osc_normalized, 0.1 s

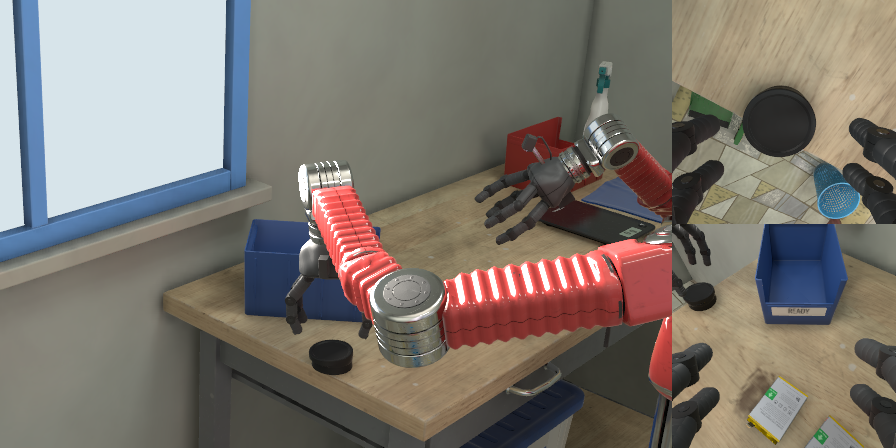R 489 -20 1075, 58 52 -62, 67 -74 0, 99, tips 18 -58 147, 18 58 147, -18 58 147, -18 -58 147. L 558 311 959, -5 -8 -100, -86 -50 9, 90, tips 18 53 147, 18 -53 147, -18 -53 146, -18 53 147. Camera -465 1536 1773, 60 -71 -37, -75 -66 6

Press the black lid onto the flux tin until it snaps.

[0.000, 0.000, 0.000, 0.000, 0.000, 0.000, -0.58, 0.000, 0.000, 0.000, 0.000, 0.000, 0.000, 0.000, 0.000, 0.000, 0.000, 0.000, 0.000, 0.000, 0.000, 0.000, 0.000, 0.000, 0.000, -0.43, 0.000, 0.000, 0.000, 0.000, 0.000, 0.000, 0.000, 0.000, 0.000, 0.000, 0.000, 0.000]
